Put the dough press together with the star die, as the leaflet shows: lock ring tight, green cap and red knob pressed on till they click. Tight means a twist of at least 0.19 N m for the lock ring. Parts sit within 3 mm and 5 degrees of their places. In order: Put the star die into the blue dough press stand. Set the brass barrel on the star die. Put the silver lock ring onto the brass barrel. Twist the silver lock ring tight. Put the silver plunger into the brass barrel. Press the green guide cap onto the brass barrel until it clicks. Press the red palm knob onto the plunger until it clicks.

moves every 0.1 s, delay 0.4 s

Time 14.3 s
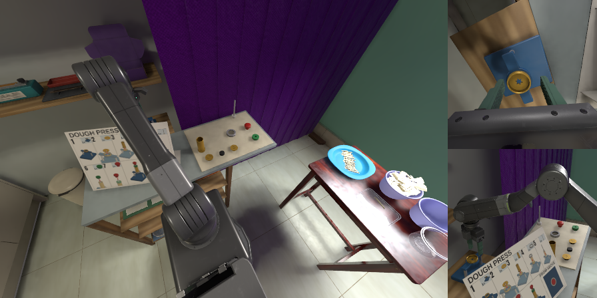C551 R383640424500600500521500402062e426544347

R544492483499481499500
R545494484499481499500
R545496484500481500500
R545496484500481500500
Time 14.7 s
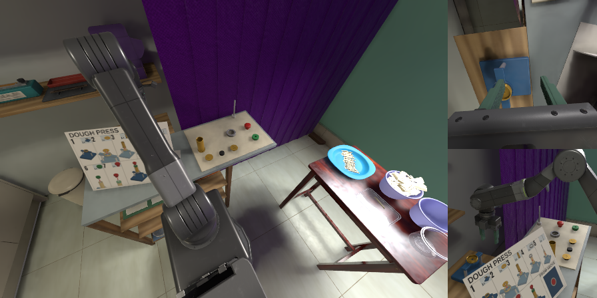C551 R400632418499600501548501412062e437531341

R545497485500481499500
R545498486500481499500
R546500488500481500500
R546501489500481500500
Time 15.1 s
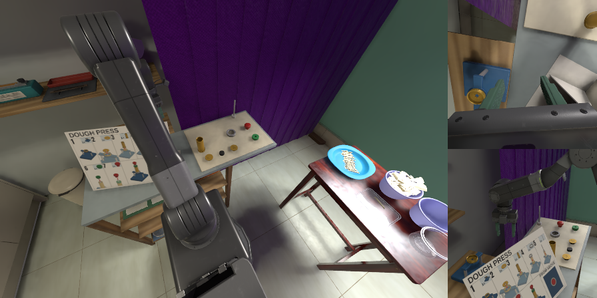C551 R419630411499600500571501429062e448523335

R546504489500481499500
R545507489500481499500
R542512485500482500500
R538517481500482500500
